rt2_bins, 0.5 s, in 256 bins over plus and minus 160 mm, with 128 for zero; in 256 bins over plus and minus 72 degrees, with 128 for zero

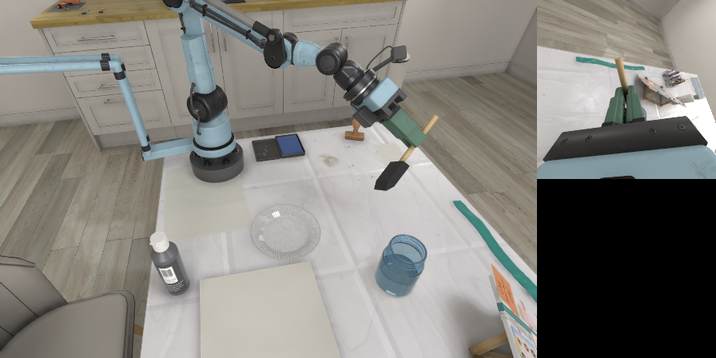R 371 331 254, 62 55 -57, 74 -16 65, 9. Camera 740 -76 590, -71 23 -67, 32 95 -3

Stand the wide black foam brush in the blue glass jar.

0 185 98 156 184 138 113 254
